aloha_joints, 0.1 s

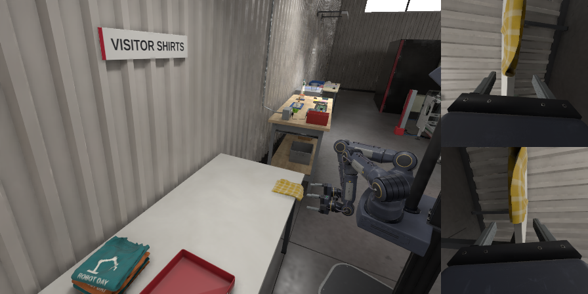R joints 5 93 -11 109 -23 -97 -108, 484 -87 -7, 92 36 -18, 16 7 98, 80. L joints -45 106 -13 105 57 -89 -77, 444 55 -6, 96 19 -18, -18 -3 -98, 80. Torso joints 590. Base. Camera -2 1390 889, 63 -67 -39, -72 -69 4
[-0.786, 1.844, -0.224, 1.830, 0.999, -1.559, -1.345, 0.73, 0.079, 1.617, -0.184, 1.901, -0.399, -1.696, -1.886, 0.73, 0.590, 0.000, 0.000, 0.000]

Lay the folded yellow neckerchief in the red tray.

[-0.784, 1.850, -0.229, 1.820, 0.999, -1.561, -1.343, 0.59, 0.081, 1.625, -0.183, 1.886, -0.403, -1.699, -1.882, 0.59, 0.590, 0.000, 0.000, 0.000]
